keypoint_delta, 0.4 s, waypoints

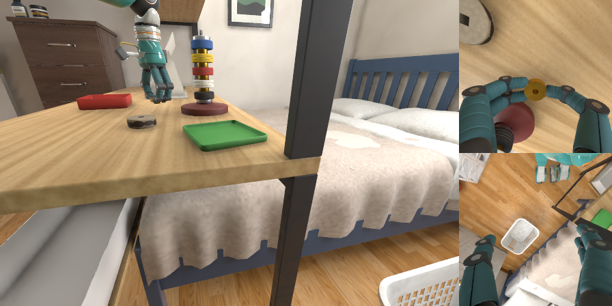R 270 -256 20, 0 100 0, -83 0 56, 126, tips 0 -75 146, 12 74 147, -12 74 147. L -202 74 538, -1 100 -1, -71 0 70, 23, tips 0 22 128, 12 -18 130, -12 -18 130. Base. Head 34 23. Camera 108, 0 39 92, 100 0 0

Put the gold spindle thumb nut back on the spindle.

R500500500 L503391541503499480495500524t500491496i500507497m500508497 E499500
